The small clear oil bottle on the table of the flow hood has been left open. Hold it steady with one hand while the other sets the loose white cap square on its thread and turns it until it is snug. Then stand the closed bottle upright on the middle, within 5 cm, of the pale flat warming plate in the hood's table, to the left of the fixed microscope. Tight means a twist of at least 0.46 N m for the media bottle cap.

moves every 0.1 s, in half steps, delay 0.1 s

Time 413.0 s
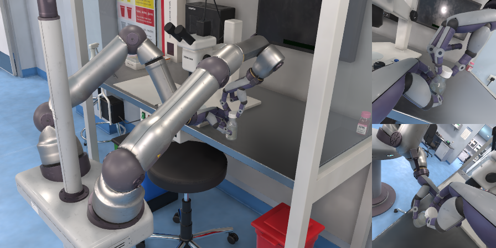C525 R548642579500600500416500554023t517530637i524571638m505569638r489528571 L546660579582552475463515408035t517474637i525423638m506424638r486429634

R500498500
hold
hold
R500504502
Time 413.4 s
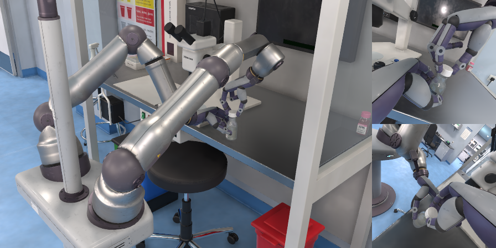C525 R548642579500600500416500554023t516530637i524571638m505569638r489528571 L546660579582552475463515408035t517474637i525423638m506424638r486429634

R500508502
R500510500
R500510500
R500508500
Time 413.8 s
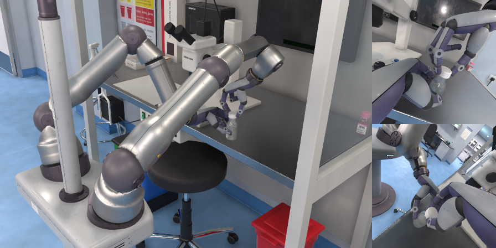C525 R548643580500600500416500554023t516530637i524571638m505569638r489528571 L546660579582552475463515408035t517474637i525423638m506424638r486429634

R500506500
R500504500
R500506500
hold
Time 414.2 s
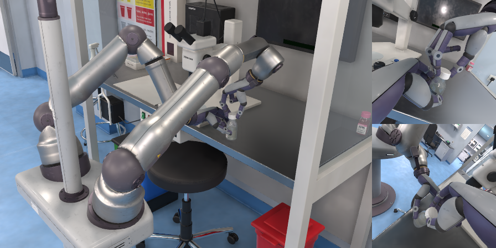C525 R548644580500600500416500554023t516530637i524571638m506569638r489528571 L546660579582552475463515408035t517474637i525423638m506424638r486429634

Lt500473492
hold
hold
R502504500
